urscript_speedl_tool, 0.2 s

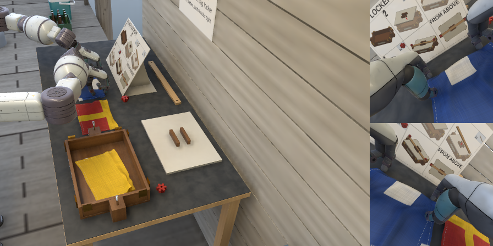R -380 1039 1543, 1 100 -1, 92 0 38, 25, tips 21 27 153, 22 89 154, 9 55 93. L -452 1039 1721, 1 100 0, -92 1 -38, 22, tips 21 -29 153, 23 -88 155, 8 -55 93. Base. Camera 1050, 5 62 78, 100 -7 0

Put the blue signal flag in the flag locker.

speedl(in_tool([0.000, 0.000, 0.000, 0.00, 0.00, 0.00]), a=5) # right
rq_move(223) # right
set_thumb([0.000, 0.035, 0.000]) # right
set_index([0.005, -0.033, 0.000]) # right
set_middle([0.000, 0.000, 0.000]) # right
speedl(in_tool([0.000, 0.000, 0.000, 0.00, 0.00, 0.00]), a=5) # left
rq_move(229) # left
set_thumb([-0.005, -0.039, -0.001]) # left
set_index([0.000, 0.036, 0.000]) # left
set_middle([0.000, 0.000, 0.000]) # left
set_base([0.000, 0.000, 0.00])
